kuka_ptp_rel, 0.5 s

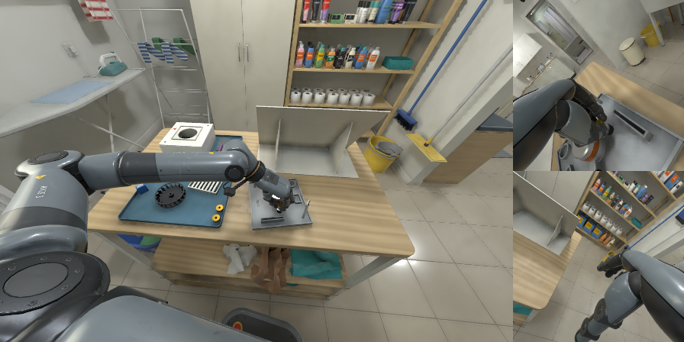R joints 6 81 52 103 -94 111 -172, 380 -419 372, 1 0 -100, 100 1 1, 96, tips 17 -13 122, 29 106 123, 6 107 125, -18 107 121. L joints 52 68 -60 130 94 -44 -29, 443 27 46, 7 -16 -98, 3 99 -15, 4, tips 17 -36 123, 24 -56 125, 6 -57 124, -13 -42 57. Torso joints 595. Base. Head 15 45. Camera 128 20 512, 68 18 -71, 25 -97 0

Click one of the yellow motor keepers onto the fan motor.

R: PTP_REL {A1 0.00, A2 -0.03, A3 0.11, A4 0.07, A5 0.02, A6 0.08, A7 0.03}
L: PTP_REL {A1 -0.71, A2 -0.35, A3 -0.65, A4 -0.24, A5 -1.00, A6 0.57, A7 -0.30}
L: GRIP(0.0)
